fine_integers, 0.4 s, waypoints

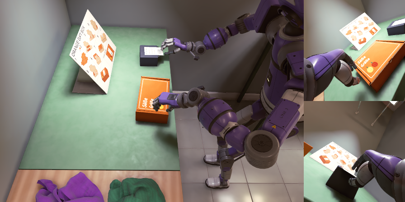R 522 -362 882, 84 10 -53, 53 7 85, 30, tips 15 25 124, 21 69 126, 4 69 125, -12 69 121. L 512 135 940, 16 -11 -98, -92 34 -19, 28, tips 15 -25 124, 21 -69 125, 4 -69 125, -13 -69 122. Base. Camera 565 798 1773, 0 -64 -77, -100 -8 6
52213,-36200,88152,15245,17236,9510,2956,1451,2457,12429,2103,6909,12565,424,6916,12534,-1219,6944,12137,51211,13514,94037,-17475,25173,-2837,2831,1485,-2528,12397,2061,-6851,12543,428,-6866,12520,-1254,-6945,12186,0,0,0

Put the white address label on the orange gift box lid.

53806,-35959,87863,15262,17235,9504,2941,1465,2452,12427,2099,6871,12488,427,6873,12462,-1216,6946,12134,51194,13507,94048,-17475,25177,-2848,2871,1499,-2509,12399,2058,-6871,12547,428,-6859,12523,-1256,-6939,12189,16,8,-2
